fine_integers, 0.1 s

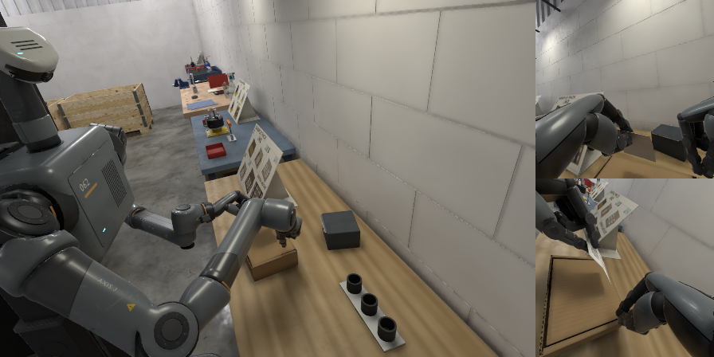R 533 69 937, -15 9 -98, 51 86 0, 0, tips 15 42 123, 24 49 124, 6 44 69, -13 41 61. L 453 169 999, 77 -2 -64, -47 -70 -53, 0, tips 16 -42 123, 24 -53 124, 6 -44 65, -13 -42 58. Base. Camera 483 -630 1548, 4 88 -48, 99 -11 -13
53322,6857,93742,-7909,-28660,-740,0,1450,4167,12302,2362,4873,12433,560,4397,6936,-1331,4125,6148,45315,16934,99876,-23922,10097,-11323,0,1650,-4215,12290,2397,-5251,12446,560,-4426,6521,-1348,-4226,5761,0,0,0

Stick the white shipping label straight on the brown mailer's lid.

53322,6856,93742,-7908,-28658,-757,0,1799,5344,11886,2268,3697,11906,560,4396,6634,-1330,4176,5864,45644,16982,98347,-24162,9851,-11565,0,1897,-4621,12167,2396,-4827,12297,560,-4424,6532,-1345,-4303,5730,-4,0,-1
